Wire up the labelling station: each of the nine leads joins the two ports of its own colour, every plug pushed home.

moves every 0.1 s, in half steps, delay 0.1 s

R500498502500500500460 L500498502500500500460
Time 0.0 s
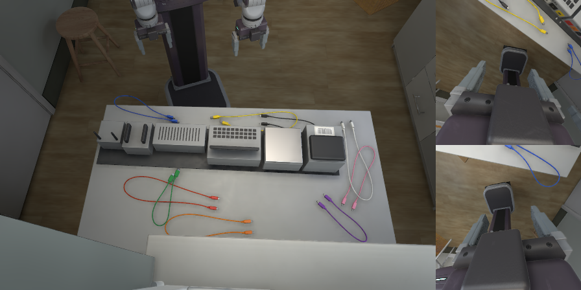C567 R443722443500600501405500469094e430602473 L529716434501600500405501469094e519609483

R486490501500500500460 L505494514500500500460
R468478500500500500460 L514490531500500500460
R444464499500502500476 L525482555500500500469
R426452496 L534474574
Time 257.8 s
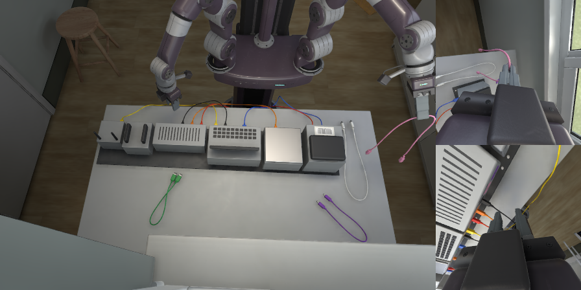C567 R455762404500600500433500574031e489657442 L650693349532571437467446423003e600652448

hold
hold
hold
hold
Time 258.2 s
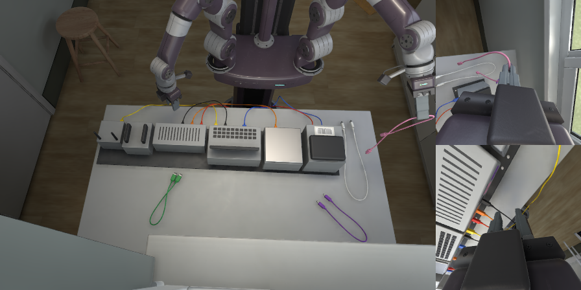C567 R455762404500600500433500574031e489657442 L650693349532571437467446423003e600652448

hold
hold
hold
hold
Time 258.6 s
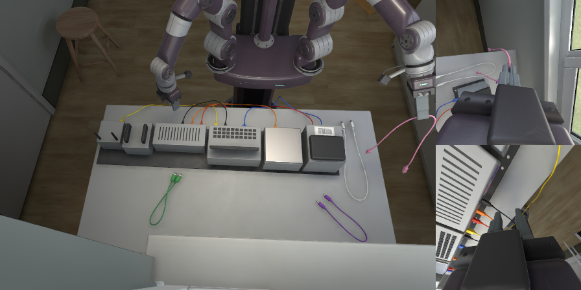C567 R455762404500600500433500574031e489657442 L650693349532571437467446423003e600652448

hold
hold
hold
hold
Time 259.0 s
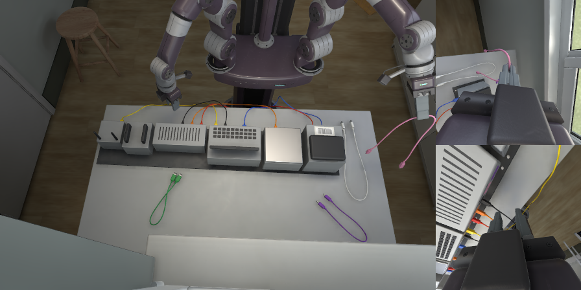C567 R455762404500600500433500574031e489657442 L650693349532571437467446423003e600652448

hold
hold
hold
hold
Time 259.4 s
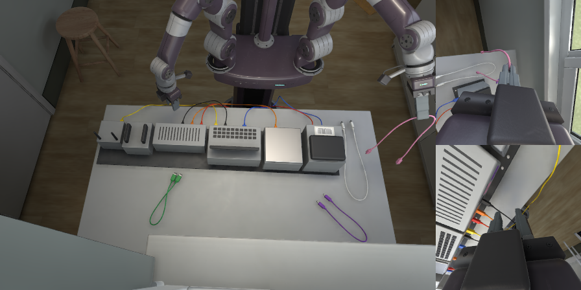C567 R455762404500600500433500574031e489657442 L650693349532571437467446423003e600652448

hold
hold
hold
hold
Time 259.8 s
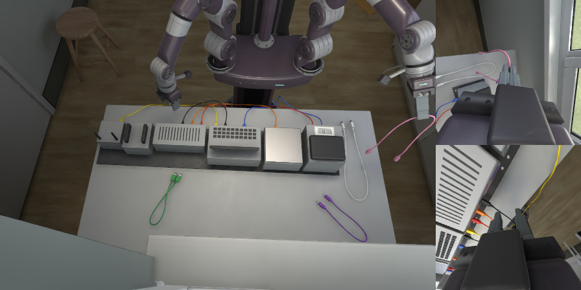C567 R455762404500600500433500574031e489657442 L650693349532571437467446423003e600652448

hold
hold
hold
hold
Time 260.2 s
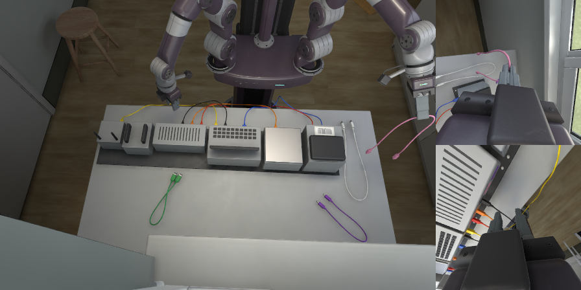C567 R455762404500600500433500574031e489657442 L650693349532571437467446423003e600652448

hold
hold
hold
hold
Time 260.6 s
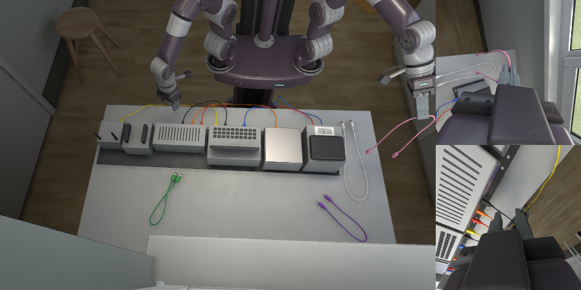C567 R455762404500600500433500574031e489657442 L650693349532571437467446423003e600652448

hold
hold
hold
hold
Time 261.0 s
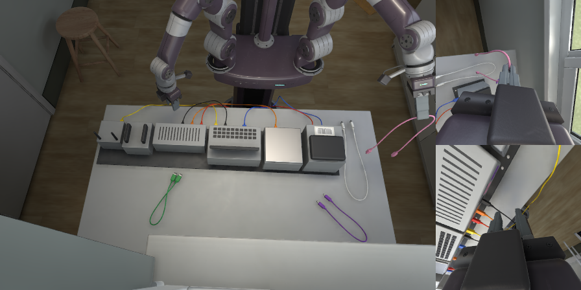C567 R455762404500600500433500574031e489657442 L650693349532571437467446423003e600652448

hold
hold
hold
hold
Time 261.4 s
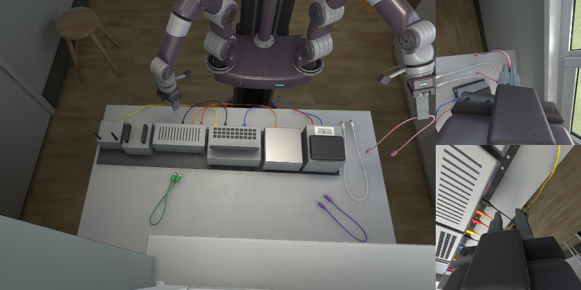C567 R455762404500600500433500574031e489657442 L650693349532571437467446423003e600652448

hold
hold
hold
L500498500
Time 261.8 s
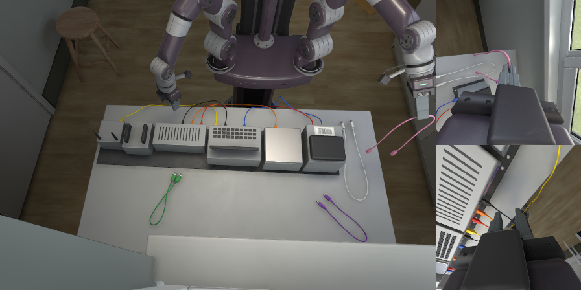C567 R455762404500600500433500574031e489657442 L650693349532571437467446423003e600652448

L500490500498502498500
L498482498496504496500
L496470496496504494500
L490464494494506494500
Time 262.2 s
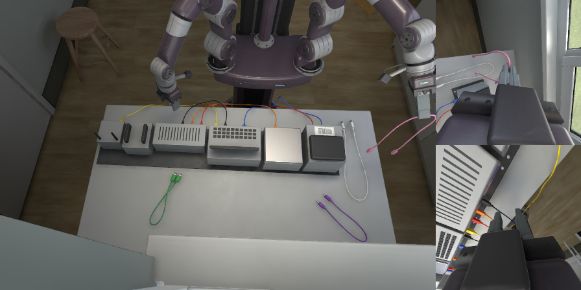C567 R455762404500600500433500574031e489657442 L649691348532569435465445424003e600652448

L482458491492506494500
L471454489490506496500
L459454486488508501500
L447454484486510503500
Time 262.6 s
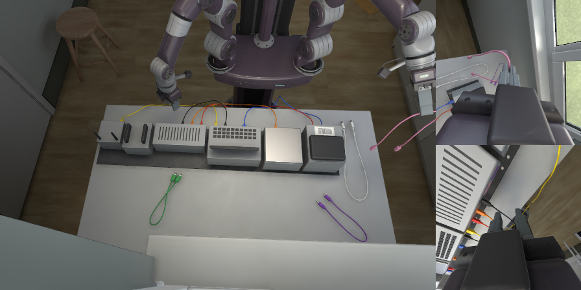C567 R455762404500600500433500574031e489657442 L643681345530563429459441430003e599652450

L435454483486512505500
L423454484488512509500
L411460484489512513500
L401468487489514515500
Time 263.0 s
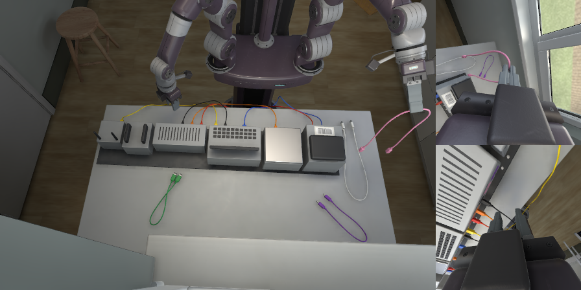C567 R455762404500600500433500574031e489657442 L627671342521558421458433439003e597652453

L391478489491516516500
L388486493493516520500
L386492497495516522500
L384496503497518522500
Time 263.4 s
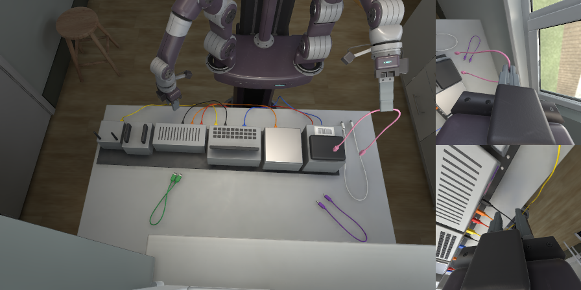C567 R455762404500600500433500574031e489657442 L606668340507555417461425447003e597652455

L384500511499518522500
L385502519501518524500
L387502525503516524500
R498498502500502500500 L387502531505516524500
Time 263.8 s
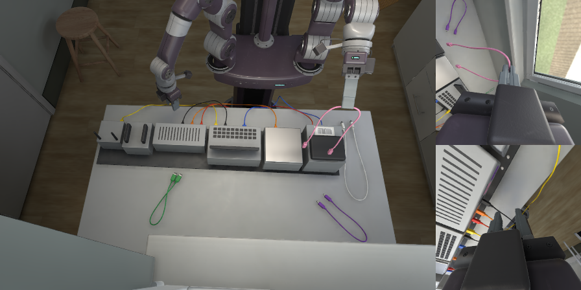C567 R455762404500600500433500574031e489657442 L582668343489554417467419452003e598652458

R492498506500512500500 L390504537509518522500
R485498513500522500500 L390506543509518522500
R479500517500528500500 L392508549511518522500
R477500519500532500500 L396510555513518521500
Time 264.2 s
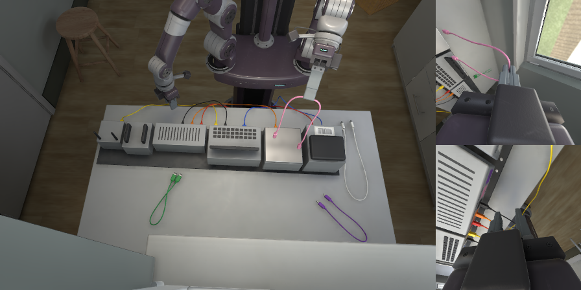C567 R452762406500600500444500583031e488657443 L555669352469556423475417450003e600652459

R477498519500534500500 L401512561515518519500
R477498519500534500500 L405516565515516519500
R477498519500534500500 L409520568517516517500
R477498519500534502500 L411522572519516515500
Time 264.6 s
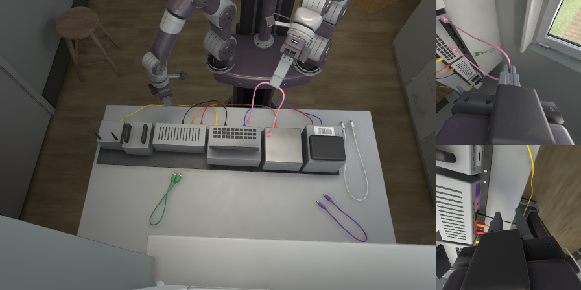C567 R446762410501600499467501594031e486658443 L534672366453558433480420444003e601652460

R477498519502534502500 L417526574519516513500
R479500519502532500500 L423530572519516511500
R481498517500530500500 L431532569518516509500
R485498513500524502500 L441534567518514505500
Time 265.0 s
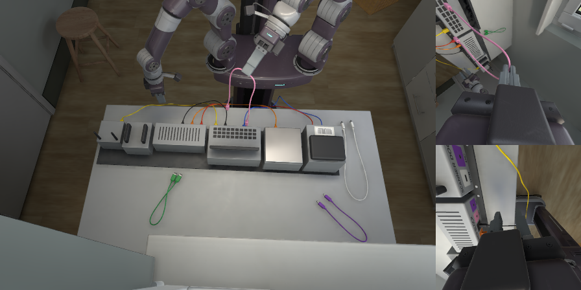C567 R442762414500600500491500600031e484658444 L517678381442562446480426436003e602652458

R492498506500512502500e498502500 L451534564516512501500e498492492
R498498502500504500500 L459536558514512499500
L464534552512512499500
L470534545512510497500
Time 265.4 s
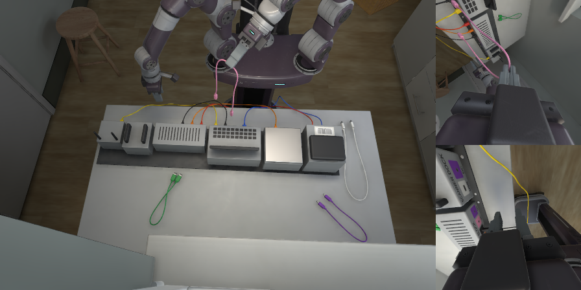C567 R440762415500600500497500600031e483658444 L508684392439566456475432431003e602651457

L478530537510508498500
L483526531506508498500
L489524525504508496500
L493520520504506494500
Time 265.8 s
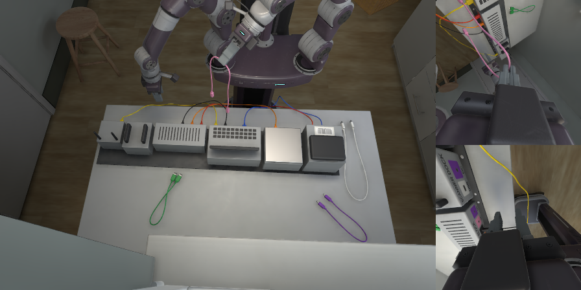C567 R440762415500600500497500600031e483658444 L503691400438569464470436429003e600651455

L495516516502506496500
L497514514500506496500
L497512512500506496500
L498508510500506496500
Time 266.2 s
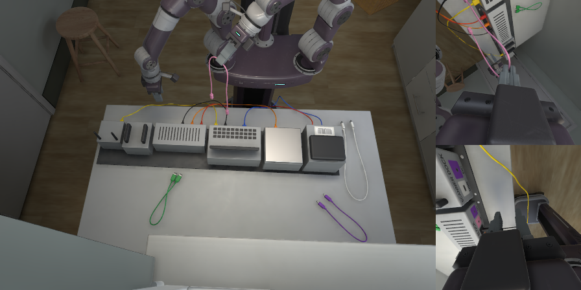C567 R440762415500600500497500600031e483658444 L502695404439572467464438431003e599651455

L500506506500506496500
L500504504500504496500
L500500502500502498500
hold
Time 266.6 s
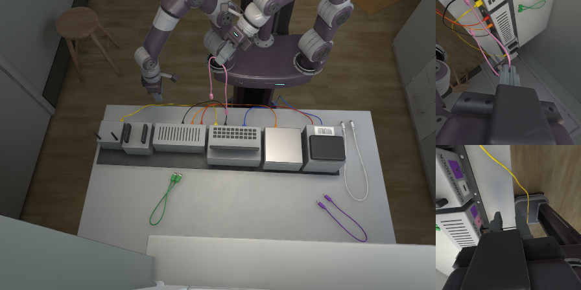C567 R440762415500600500497500600031e483658444 L501696404440574469460439432003e598651454

hold
hold
hold
R504498500 L506500500
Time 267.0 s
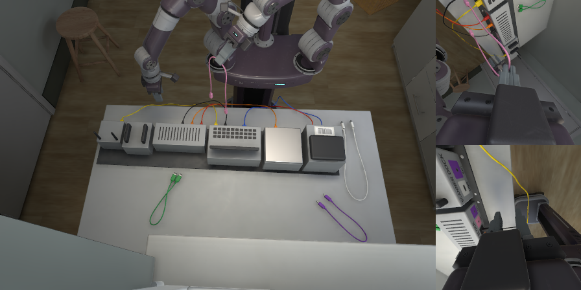C567 R440762415500600500497500600031e483658444 L501696404440574469460439432003e598651454

hold
hold
hold
hold
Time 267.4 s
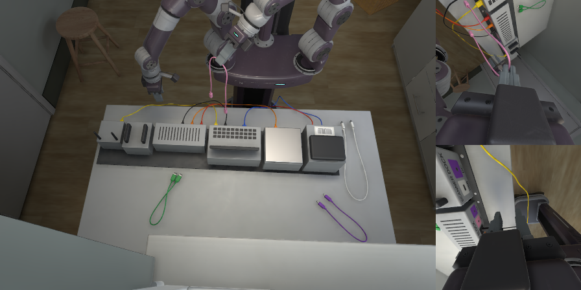C567 R440762415500600500497500600031e483658444 L502696404440574469460439432003e598651454

hold
hold
B500497500
B500489500
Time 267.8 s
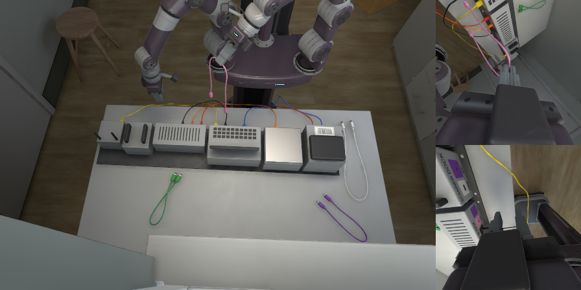C567 R440762415500600500497500600031e483658444 L502696404440574469460439432003e598651454

B500477500
L494500500500500498500 B500466501
B500455501
B500446501
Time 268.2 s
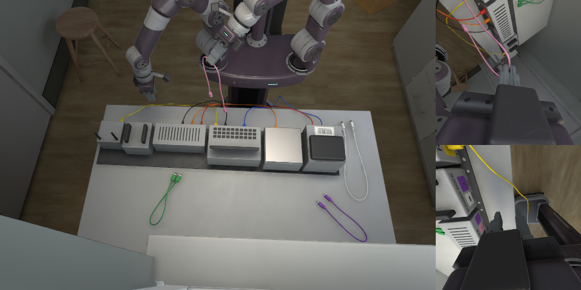C567 R427762415500600500496500600031e470658445 L489696405440574469460439432003e584651455

B500440501
B500437501
B500435501
B500436501
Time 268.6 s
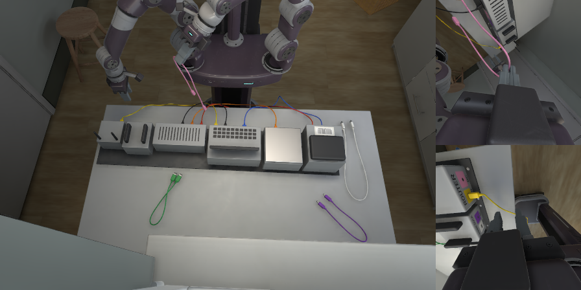C567 R400762416500600500496500600031e443658446 L461696406441574469460439432003e557651456

B500440501
B500446501
B500453501
B500462501
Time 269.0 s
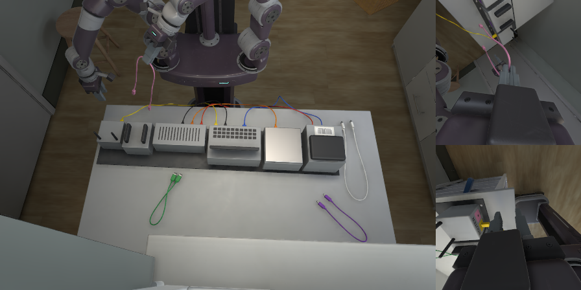C567 R376762417500600500496500600031e419658446 L437696406441574469460439432003e534651457

B500472500
B500485500
hold
hold
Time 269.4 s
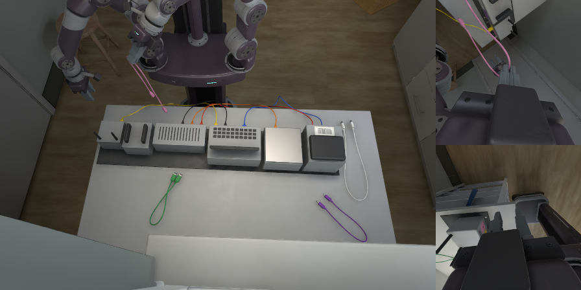C567 R368762417500600500496500600031e412658447 L429696407441574469460439432003e526651458

hold
hold
R496502500
hold
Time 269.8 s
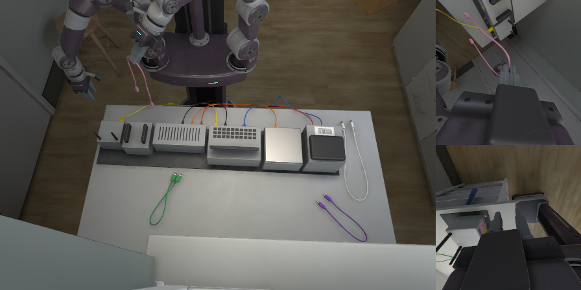C567 R369762417500600500496500600031e412658446 L430696407441574469460439432003e526651457

hold
hold
hold
hold
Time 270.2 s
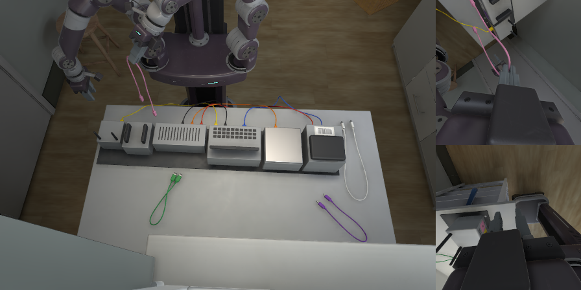C567 R369762417500600500496500600031e412658446 L430696407441574469460439432003e526651457

hold
hold
hold
hold
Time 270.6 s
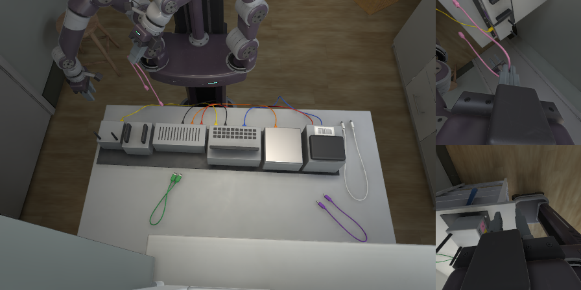C567 R369762417500600500496500600031e411658446 L430696407441574469460439432003e526651457

hold
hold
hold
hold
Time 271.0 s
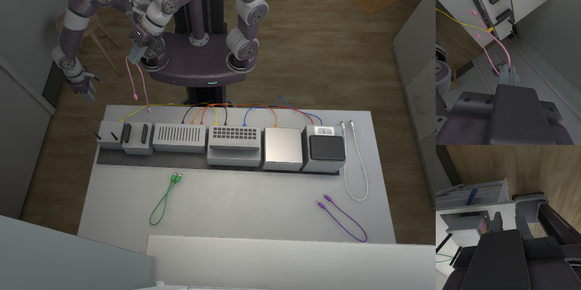C567 R369762417500600500496500600031e412658446 L430696407441574469460439432003e526651457

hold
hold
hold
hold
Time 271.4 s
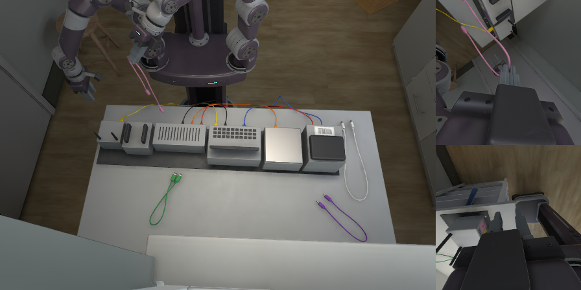C567 R369762417500600500496500600031e412658446 L430696407441574469460439432003e526651457

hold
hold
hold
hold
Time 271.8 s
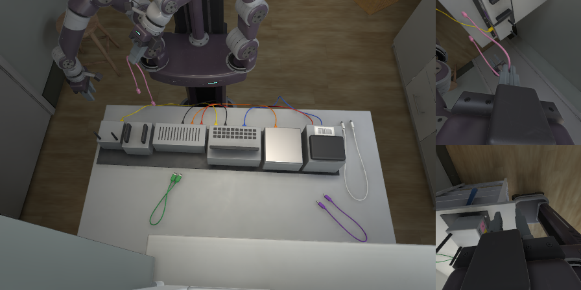C567 R369762417500600500496500600031e412658446 L430696407441574469460439432003e526651457

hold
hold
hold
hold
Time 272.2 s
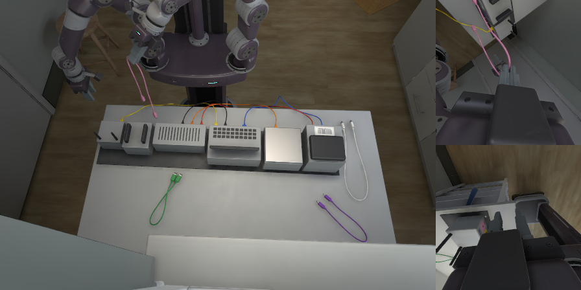C567 R369762417500600500496500600031e412658446 L430696407441574469460439432003e526651457

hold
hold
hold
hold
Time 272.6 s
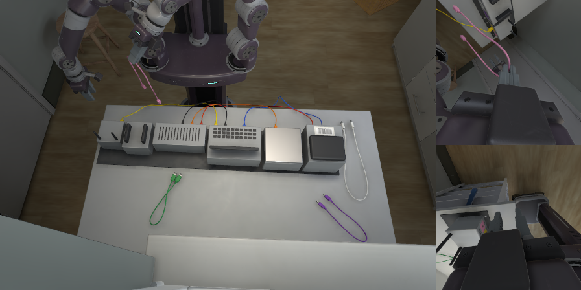C567 R369762417500600500496500600031e412658446 L430696407441574469460439432003e526651457

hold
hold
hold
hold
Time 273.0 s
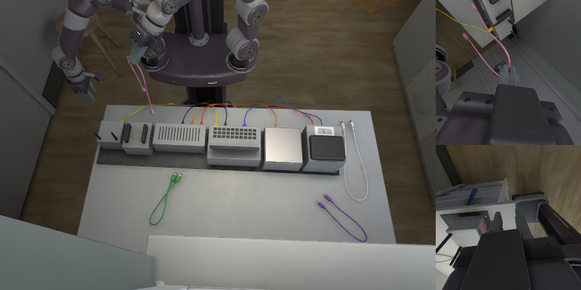C567 R369762417500600500496500600031e412658446 L430696407441574469460439432003e526651457

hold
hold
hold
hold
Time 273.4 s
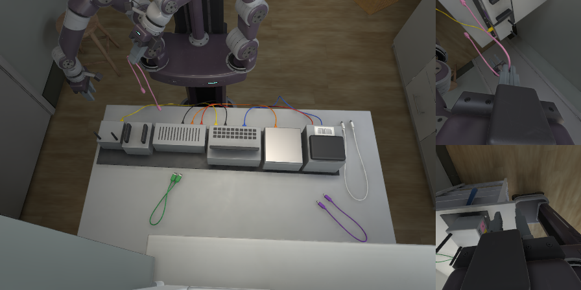C567 R369762417500600500496500600031e412658446 L430696407441574469460439432003e526651457

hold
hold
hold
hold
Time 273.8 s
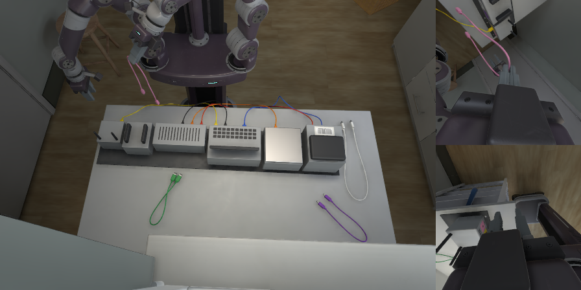C567 R369762417500600500496500600031e412658446 L430696407441574469460439432003e526651457

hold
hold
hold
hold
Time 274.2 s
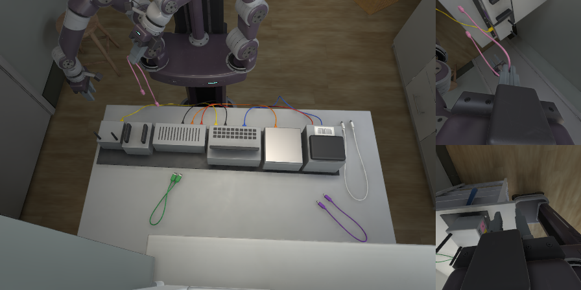C567 R369762417500600500496500600031e412658446 L430696407441574469460439432003e526651457

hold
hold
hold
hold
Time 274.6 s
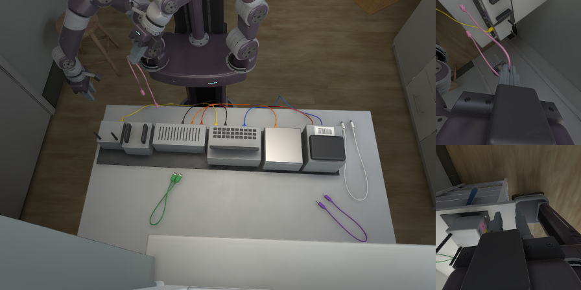C567 R369762417500600500496500600031e412658446 L430696407441574469460439432003e526651457

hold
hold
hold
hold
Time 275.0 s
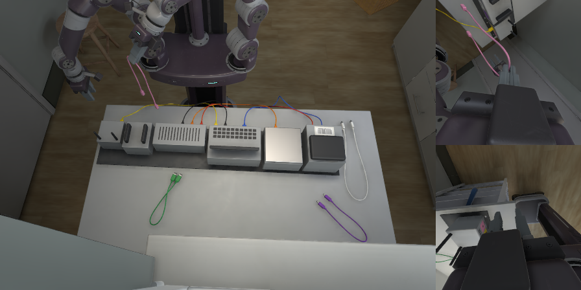C567 R369762417500600500496500600031e412658446 L430696407441574469460439432003e526651457

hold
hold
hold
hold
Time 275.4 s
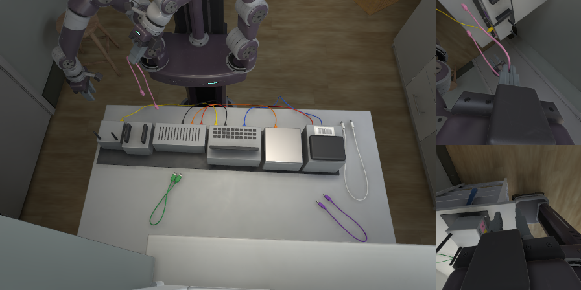C567 R369762417500600500496500600031e412658446 L430696407441574469460439432003e526651457

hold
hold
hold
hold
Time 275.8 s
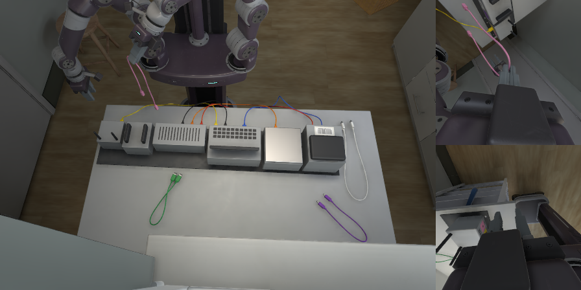C567 R369762417500600500496500600031e412658446 L430696407441574469460439432003e526651457

Re508512506 L502508498498504496500e494514496
L500522494496508492500
L500538490497508488500
L499552488499508484500
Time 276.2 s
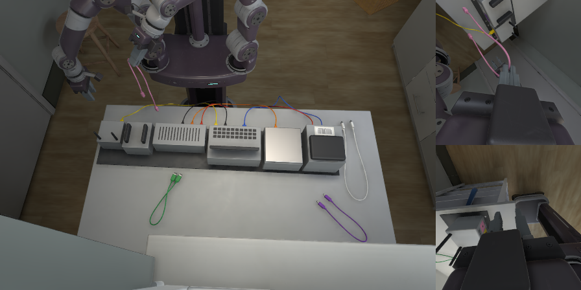C567 R369762417500600500496500600031e413660447 L430699406443576469455440434003e525653457

L501568486499508482500
L507580486501508480500
L522582489503508478500
L536578492503508478500
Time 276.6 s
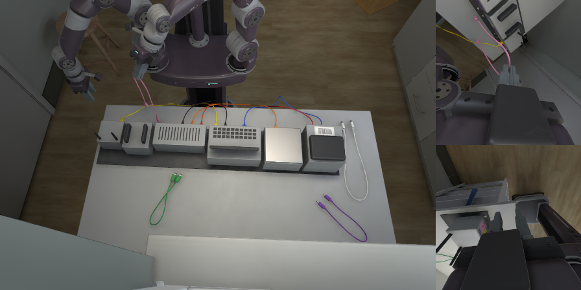C567 R369762417500600500496500600031e413660447 L431717402454585474441449437003e517654452

L552570498503508478500
R506498500 L564562499503508478500
R522500499 L574556498503508478500
R542502498 L580552500505508478500
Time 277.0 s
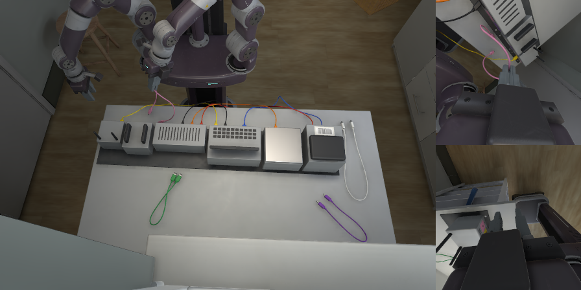C567 R370762417500600500496500600031e414660447 L444731402467592478430460441003e517655451

R566502495500502500500e530486509 L582550500505508478500e506502502
R582504492 L584548500505508478500
R592504490500502500500 L582548500507508478500
R596504489500504500500 L582548500507508480500
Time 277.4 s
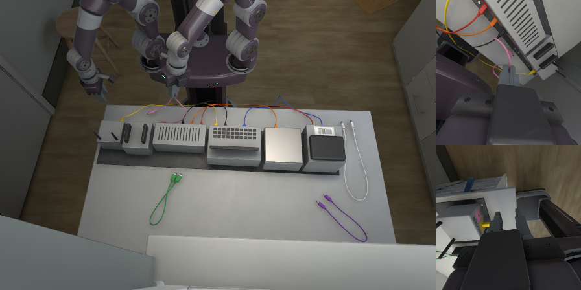C567 R386763415499600501497499600031e422657450 L461742401480597484421475444003e519655451

R598506491 L582550500509510482500
R598506491498502498500 L580550500511510481500
R598506491498502496500 L580550500511510483500
R598506489 L578550500509510486500
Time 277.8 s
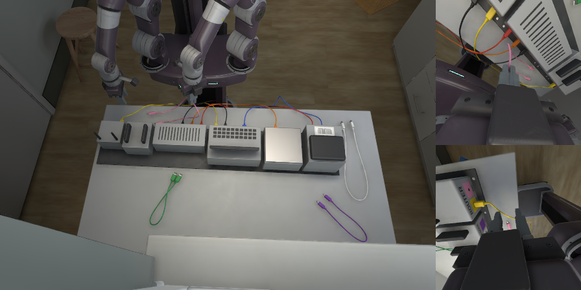C567 R407765413499600500499500600031e429656455 L478753401492599493415489449003e519656449

R598506489500502496500 L576550498507510488500
R598504491500504498500 L572548499508512490500
R594504492e504502504 L562542499506512494500e492494468
R588504492500502496500 L550534498502512496500
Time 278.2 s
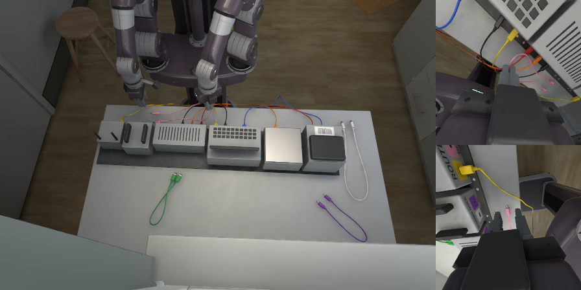C567 R427766411498600500501500600031e431657457 L494764401498600499410498456003e518656444

R568504493 L536524498502512496500
R548504496 L524516499502510498500
R526500497 L512506499
hold
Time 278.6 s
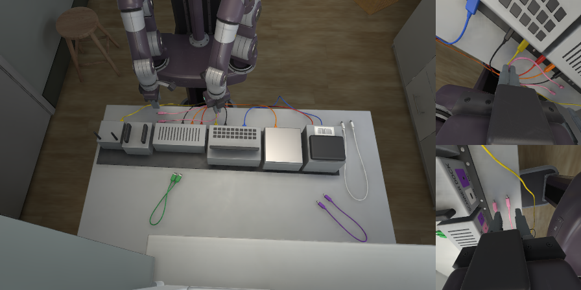C567 R437767410499600500502500600031e432657455 L499768401499600500407500462003e518657441

hold
hold
L500500500
R502502500500500500494
